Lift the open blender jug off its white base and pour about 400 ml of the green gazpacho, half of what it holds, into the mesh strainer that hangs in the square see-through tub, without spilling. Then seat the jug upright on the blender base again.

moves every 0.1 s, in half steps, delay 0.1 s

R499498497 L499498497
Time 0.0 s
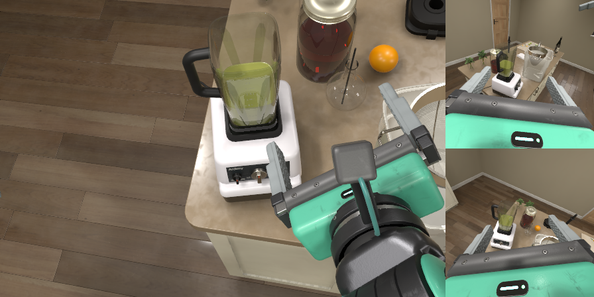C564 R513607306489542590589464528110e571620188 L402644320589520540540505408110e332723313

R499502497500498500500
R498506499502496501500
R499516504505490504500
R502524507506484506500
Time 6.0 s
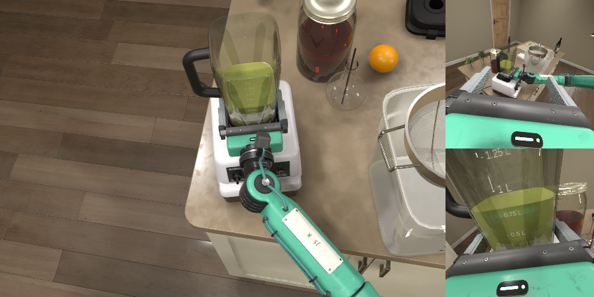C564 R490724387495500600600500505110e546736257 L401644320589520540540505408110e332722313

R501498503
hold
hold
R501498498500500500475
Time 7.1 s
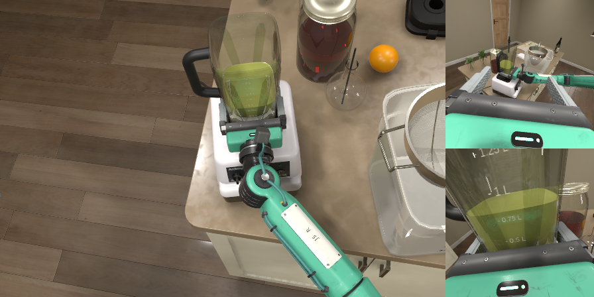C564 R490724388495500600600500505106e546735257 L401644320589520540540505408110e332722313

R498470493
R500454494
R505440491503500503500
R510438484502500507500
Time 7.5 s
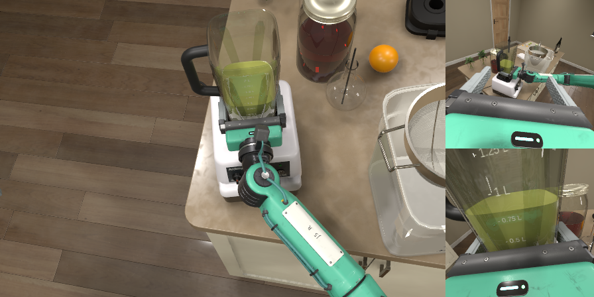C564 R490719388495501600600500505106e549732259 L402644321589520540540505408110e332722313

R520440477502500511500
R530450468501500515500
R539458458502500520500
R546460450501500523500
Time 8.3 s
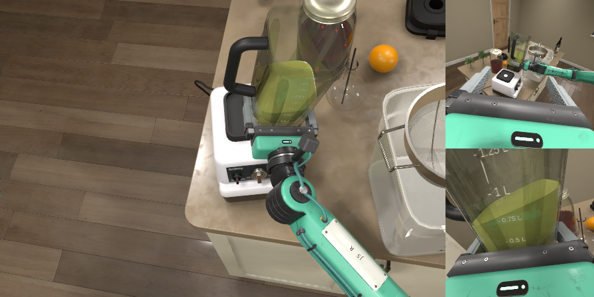C564 R505704372494501600596528505106e563726245 L402644320589520540540505408110e332722313

R550476447500502532500
R546478450500502532500e517500443
R541478455500500530500e514500446
R538478458500500530500e515494450
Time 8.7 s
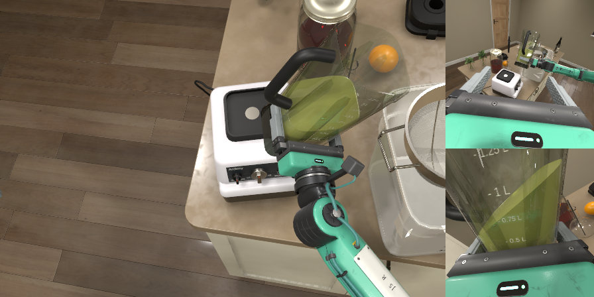C564 R517700360494501600584554504106e570724227 L402644320589520540540505408110e332722313

R534480461500500532500e513490456
R529482465500500532500e511492461
R523484470499502529500e509496467
R517484474499502527500e501502477
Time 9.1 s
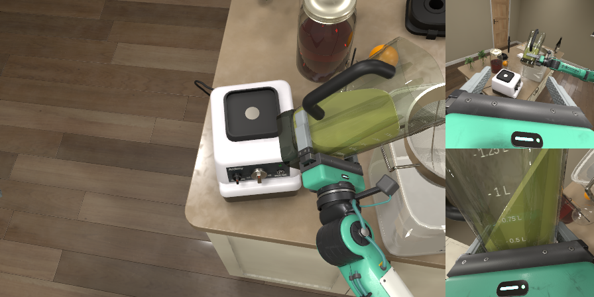C564 R525697352494501600567574504106e572722218 L402644320589520540540505408110e332722313

R510484482501500523500e499504485
R506486487502500520500e496506492
R501486492501500515500
R498488493501500511500
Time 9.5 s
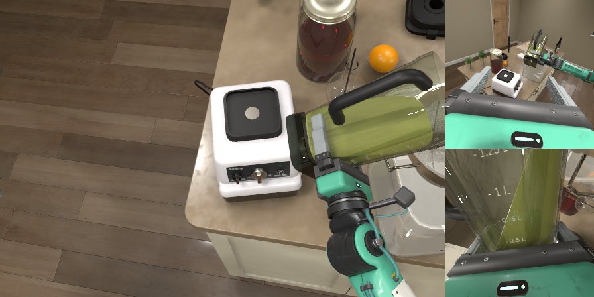C564 R528696349494500600552586503106e572723214 L402644320589520540540505408110e332722313

R497488495501500504500
R497490497502500501500
hold
hold
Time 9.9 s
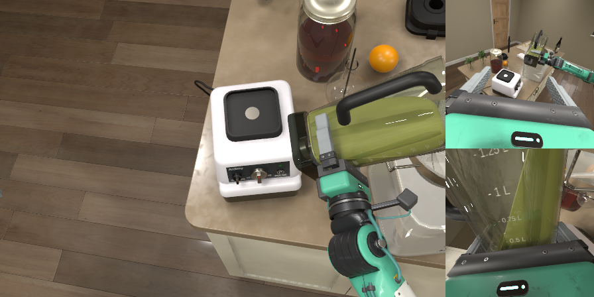C564 R528695349494500600547588503106e571724214 L402644320589520540540505408110e332722313

hold
hold
R496490494
R492490493
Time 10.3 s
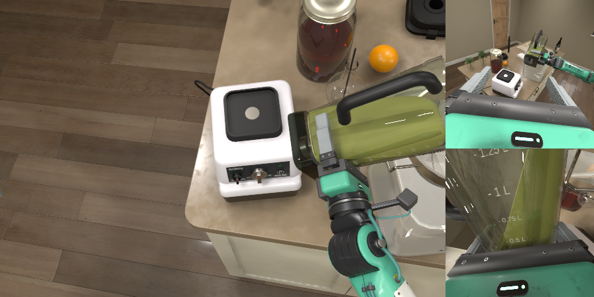C564 R528695349494500600547588503106e571724214 L402644320589520540540505408110e332722313

hold
hold
hold
R497488497501500498500
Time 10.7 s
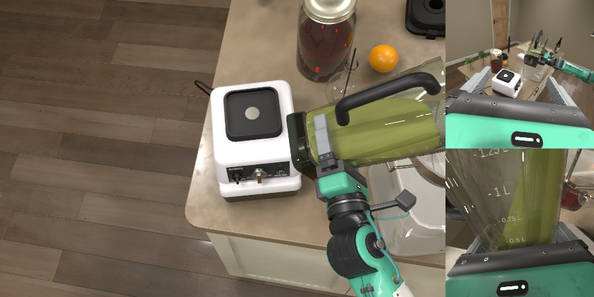C564 R527695348494500600547588503106e571724214 L402644320589520540540505408110e332722313

R495486496501500503500
R493484496501500504500
R493484496501500504500
R495482496503500505500
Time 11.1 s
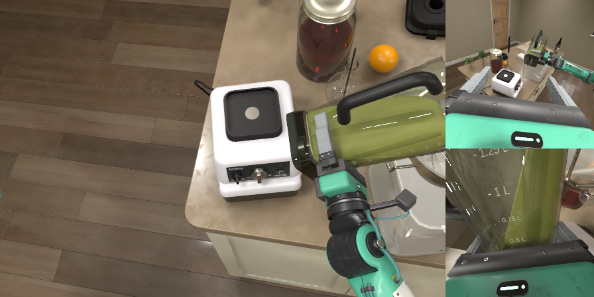C564 R527694348494501600543590502106e571724215 L402644320589520540540505408110e332722313

R495482496503500505500
R495482496501500504500
R495484496501500503500
R495486496501500503500
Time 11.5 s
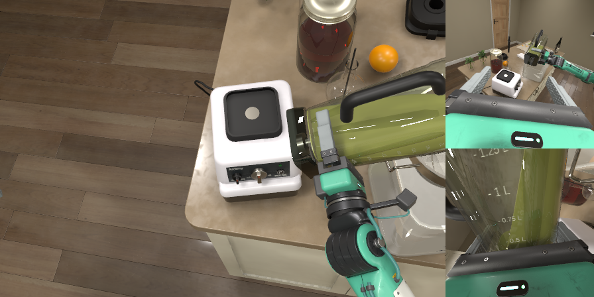C564 R526692348494500600536593502106e570725216 L402644320589520540540505408110e332722313

R495488496
R495486496502500501500
R496486494502500501500
R497486495
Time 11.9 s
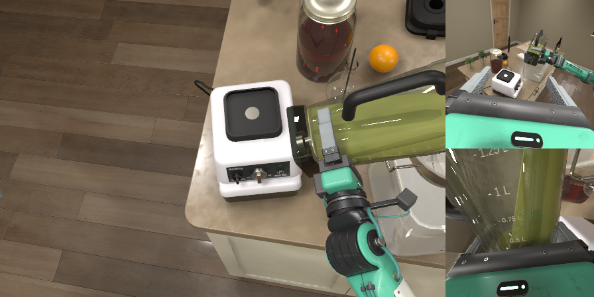C564 R526691348494500600532595502106e570725217 L402644320589520540540505408110e332722313

R497486497501500498500
R497486497502500501500
R495486496502500501500
R495488496502500501500
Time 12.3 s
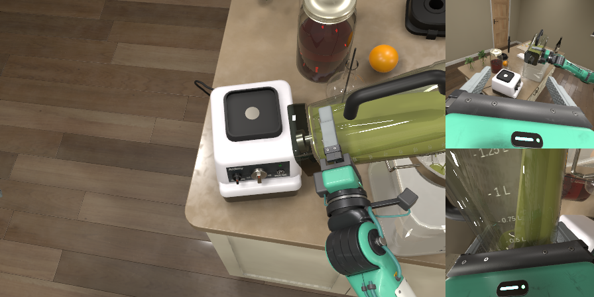C564 R526690348494500600530595502106e570725217 L402644320589520540540505408110e332722313

R497486497
R497486495501500498500
R497486495500500500500
R497486497502500501500
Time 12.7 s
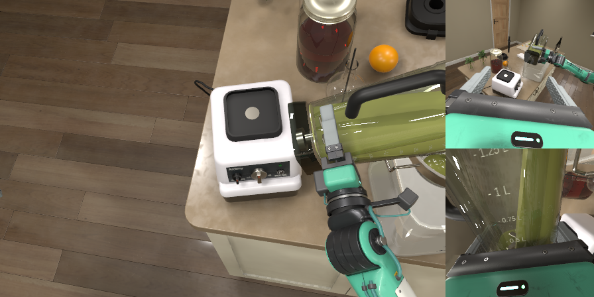C564 R526689348494500600526596501106e570725217 L402644320589520540540505408110e332722313

R497486497502500501500
R497488497
R497488497501500498500
R497486497502500501500
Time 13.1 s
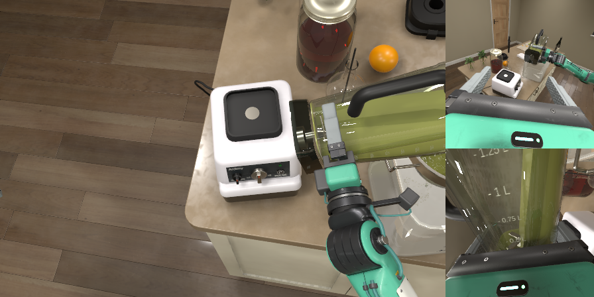C564 R526688348494500600523597501106e570726218 L402644320589520540540505408110e332722313

R497486495502500501500
R497488495500500500500
R497488497500500500500
R497486497502500501500
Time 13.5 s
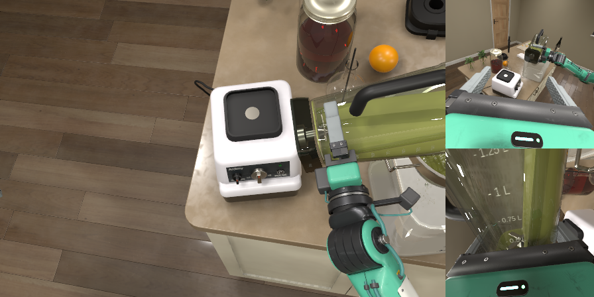C564 R527686348494501600519598500106e570725219 L402644320589520540540505408110e332722313

hold
R497490495
R497490495501500496500
hold
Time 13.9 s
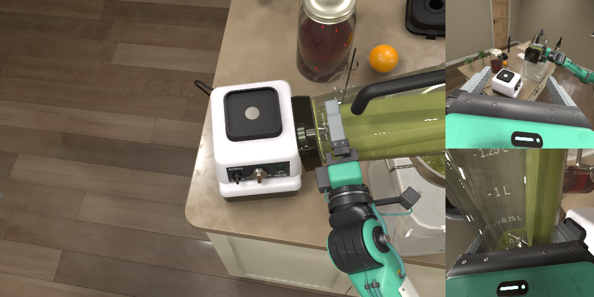C564 R527686348494500600518598501106e570725219 L402644320589520540540505408110e332722313

hold
R497494497
hold
hold
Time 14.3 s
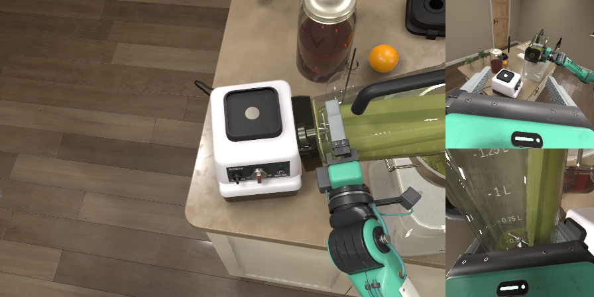C564 R527686348494500600518598501106e570725219 L402644320589520540540505408110e332722313

hold
hold
R497492497501500498500
R497490497
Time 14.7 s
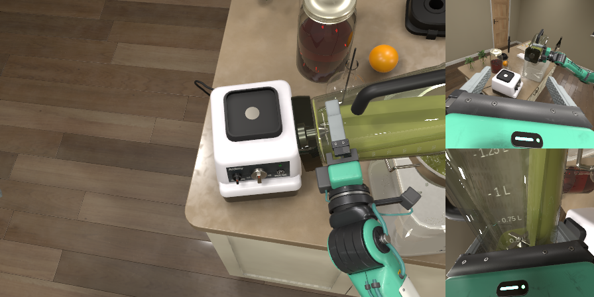C564 R527686348494500600517598501106e570725219 L402644320589520540540505408110e332722313

R497492497
R497496497502500494500
R495502496502500488500
R495506496503500484500
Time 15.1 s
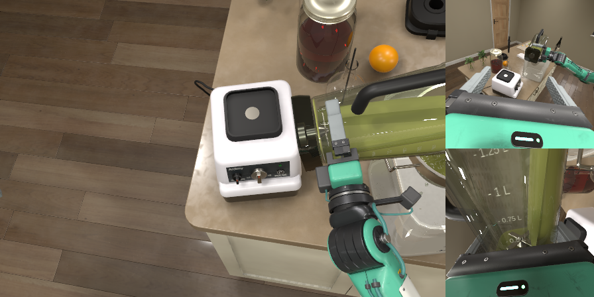C564 R527686348494500600519598501106e570725219 L402644320589520540540505408110e332722313

R495512496502500482500
R495516496501500477500
R497518495503500473500
R499520496503500473500
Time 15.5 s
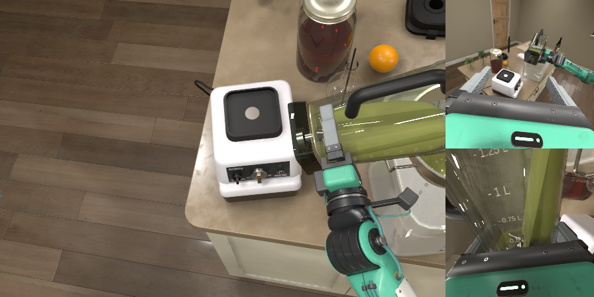C564 R526690348494500600533594502106e571725216 L402644320589520540540505408110e332722313

R499518496502500475500
R501512498501500477500
R500506500501500477500
R496502501502500475500
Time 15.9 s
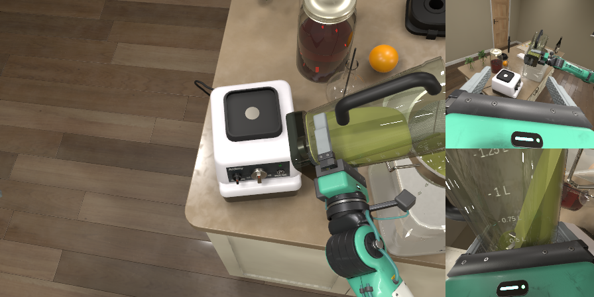C564 R527695348494500600549587503106e572723215 L402644320589520540540505408110e332722313

R489500507503500472500
R483500513502500469500
R477502518502500469500
R473502523503500467500
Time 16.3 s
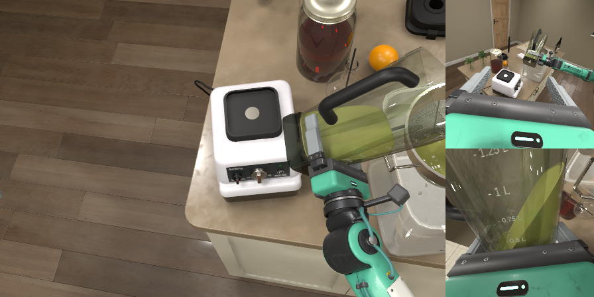C564 R525697351495500600567574503106e573721219 L402644320589520540540505408110e332722313

R467502529503500467500
R462502531503500467500
R459504535502498469500
R456504538502498469500e474518559
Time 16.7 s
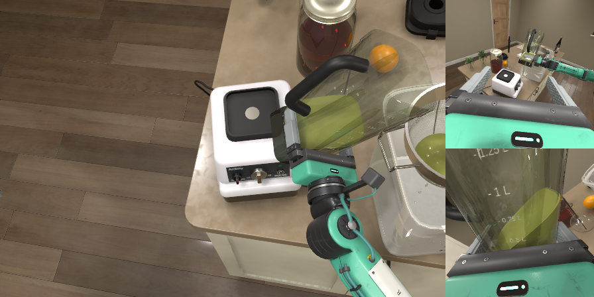C564 R518699359495500600584554504106e570722230 L402644320589520540540505408110e332722313

R452506543504500470500e468522563
R449508546504500470500
R445508549502500469500
R443512550502500469500
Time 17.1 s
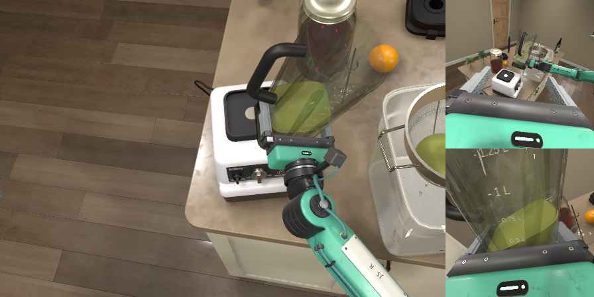C564 R508702369495500600595532505106e564725243 L402644320589520540540505408110e332722313

R443516548503500472500
R446518547503500473500
R450520542501500477500
R456522536502500482500
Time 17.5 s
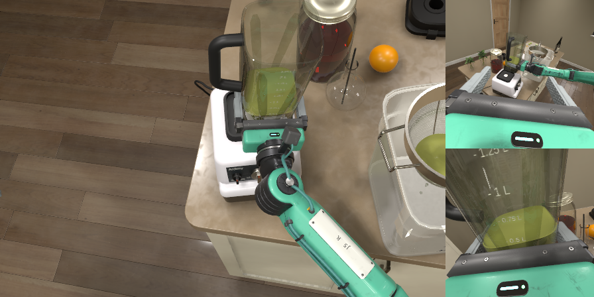C564 R496707381495500600599509505106e555727256 L402644320589520540540505408110e332722313

R466528524503498486500
R475532517501498492500
R487532506501500496500
R494528500
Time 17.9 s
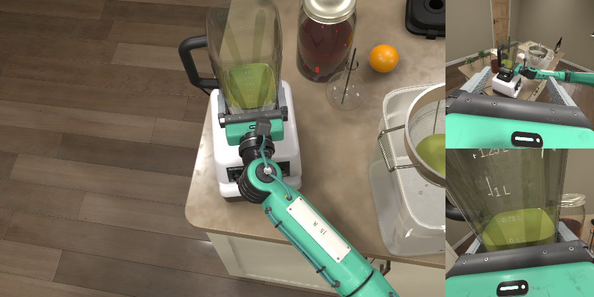C564 R489715387495500600600498505106e549731260 L401644320589520540540505408110e332722313

R499518496
R501508496
hold
hold
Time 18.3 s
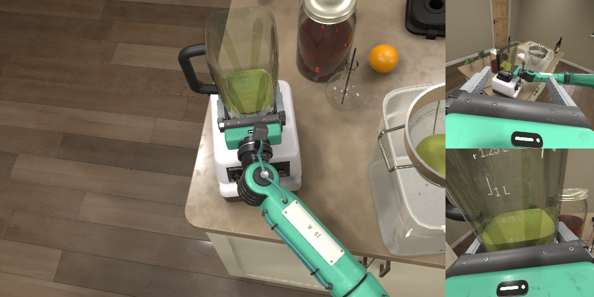C564 R489720388495500600600498505106e548733259 L401644320589520540540505408110e332722313

hold
R499492496501500503500
hold
hold
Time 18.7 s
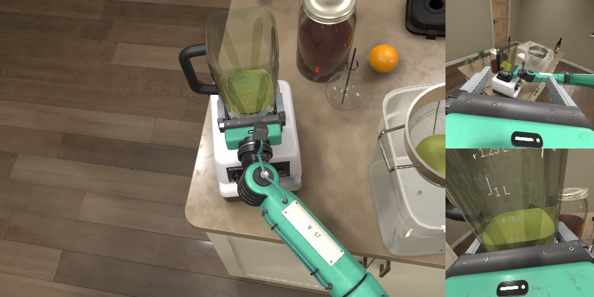C564 R489720388495500600600499505106e548733259 L401644320589520540540505408110e332722313

hold
hold
R499492497499500502500
hold
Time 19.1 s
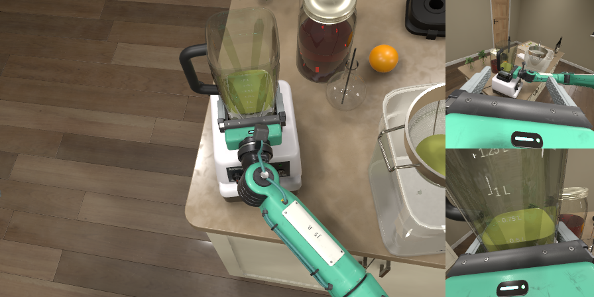C564 R489720388495500600600499505106e548733259 L401644320589520540540505408110e332722313

hold
R499494496502500501500
hold
hold
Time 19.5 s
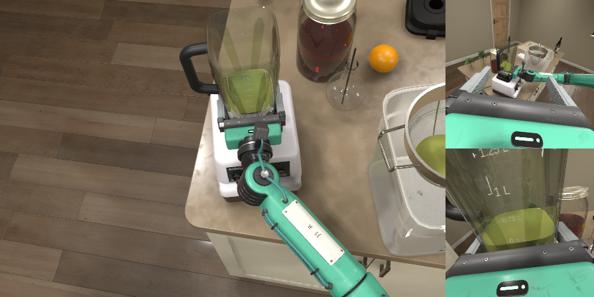C564 R489720388495500600600500505106e548733259 L401644320589520540540505408110e332722313

hold
R499496497
R501500498
R501506498
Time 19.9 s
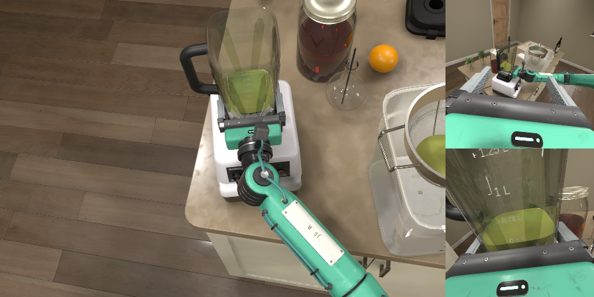C564 R489720388495500600600500505106e548733258 L401644320589520540540505408110e332722313

R501508498
R499508496
R499506496
R499504496
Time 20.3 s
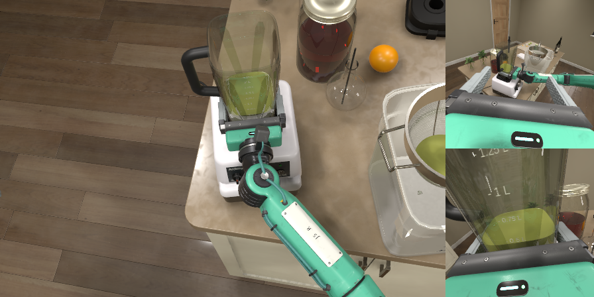C564 R489723388495500600600500505106e547735258 L401644320589520540540505408110e332722313

R499498496
R499498496
hold
hold
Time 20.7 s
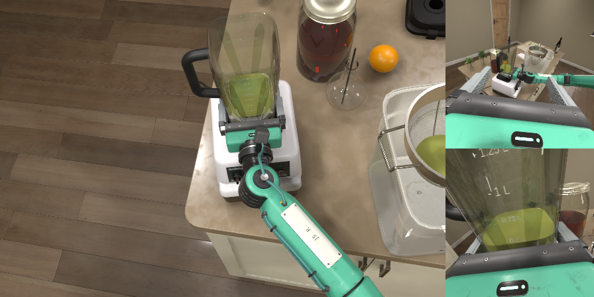C564 R489724388495500600600500505106e547735258 L401644320589520540540505408110e332722313

hold
hold
hold
hold
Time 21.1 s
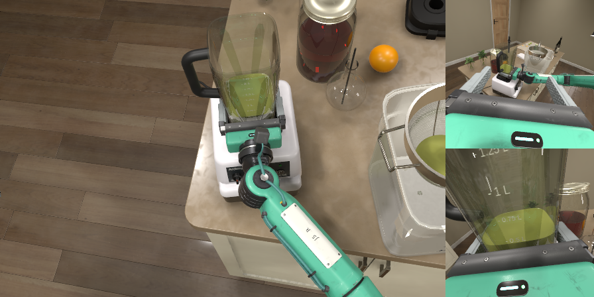C564 R489724388495500600600500505106e547735258 L401644320589520540540505408110e332722313

hold
hold
R499500496500500500510
R499498496
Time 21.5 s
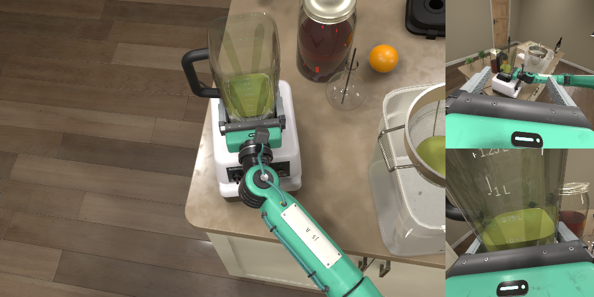C564 R489724388495500600600500505106e547735258 L401644320589520540540505408110e332722313

hold
R501496496
R501496492
R501496484
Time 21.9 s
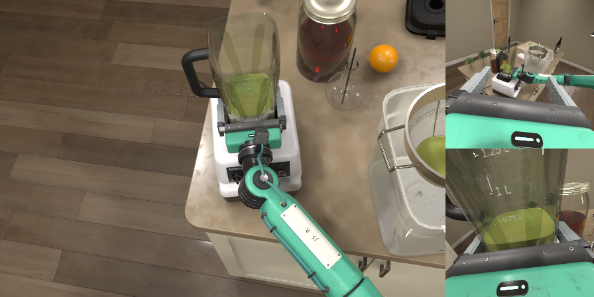C564 R489724387495500600600500505110e547735257 L401644320589520540540505408110e332722313

R502498475
R502498469
R502496456
R504498444
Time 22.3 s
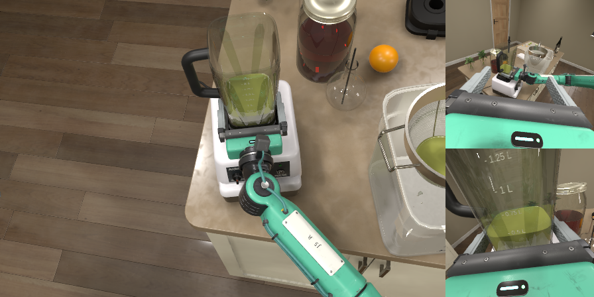C564 R489724382495500600600500505110e550735252 L401644320589520540540505408110e332722313

R503498436
R503496429
R503492429e519506451
R504486432e519502456
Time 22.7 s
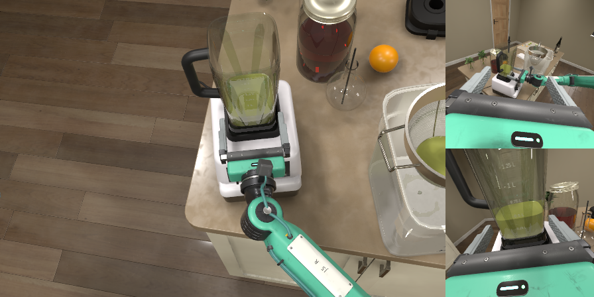C564 R490723368495500600600500505110e555736242 L401644320589520540540505408110e332722313

R503476440e522492467
R502468450e520486477
R500470462e517486487
R501474473
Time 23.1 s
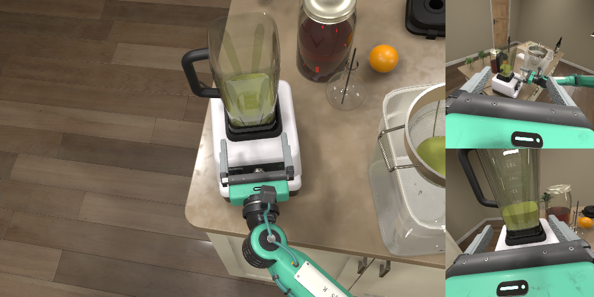C564 R491718356495500600600500505110e560734236 L401644320589520540540505408110e332722313

R499480483
R501486490
hold
R499496497
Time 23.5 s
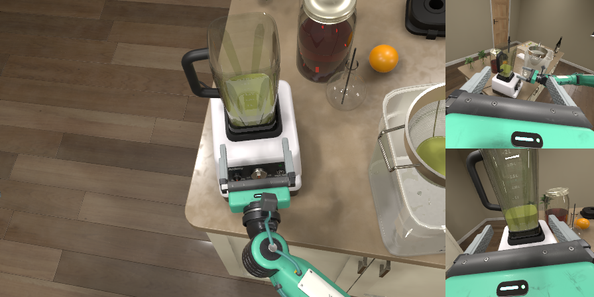C564 R491715353495500600600500505110e561732235 L401644320589520540540505408110e332722313

hold
hold
hold
hold
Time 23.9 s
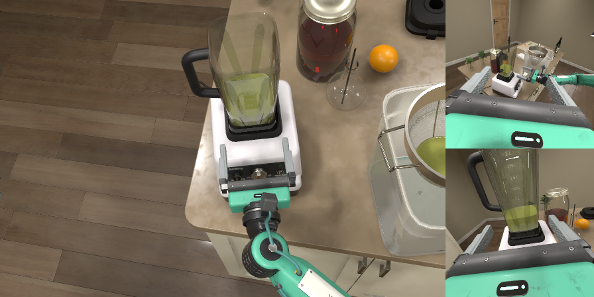C564 R491715353495500600600500505110e561732235 L401644320589520540540505408110e332722313

R501500498
R503500499
R503500499
hold
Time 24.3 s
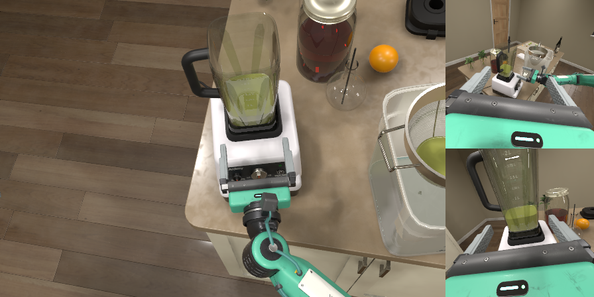C564 R491715353495500600600500505110e561732235 L401644320589520540540505408110e332722313

hold
hold
hold
hold
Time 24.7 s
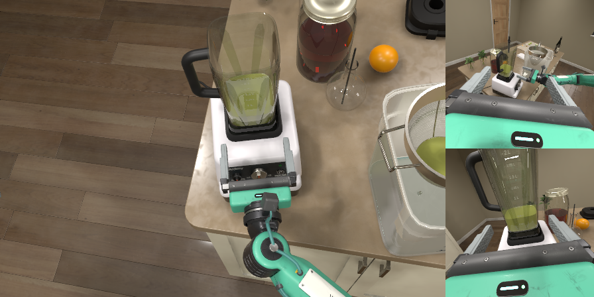C564 R491715353495500600600500505110e561732235 L401644320589520540540505408110e332722313

hold
hold
hold
hold
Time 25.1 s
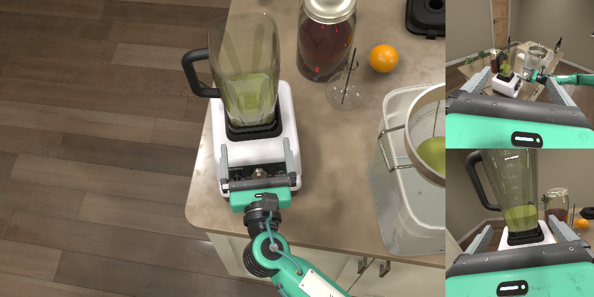C564 R491715353495500600600500505110e561732235 L401644320589520540540505408110e332722313

hold
hold
hold
hold
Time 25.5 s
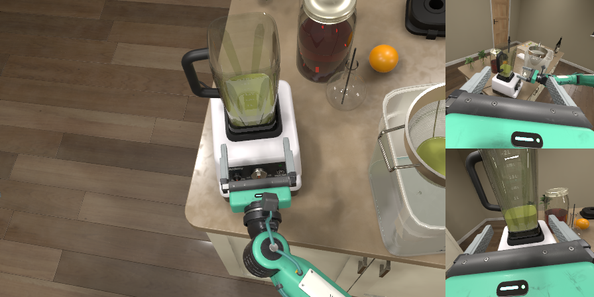C564 R491715353495500600600500505110e561732235 L401644320589520540540505408110e332722313

hold
hold
hold
hold
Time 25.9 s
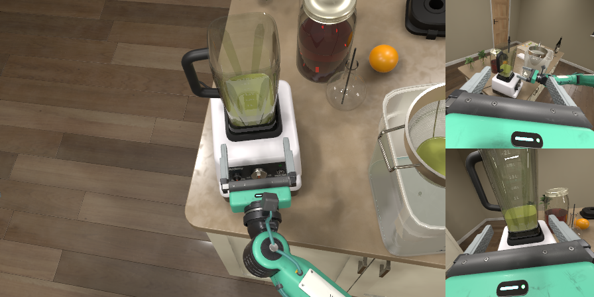C564 R491715353495500600600500505110e561732235 L401644320589520540540505408110e332722313

hold
hold
hold
hold
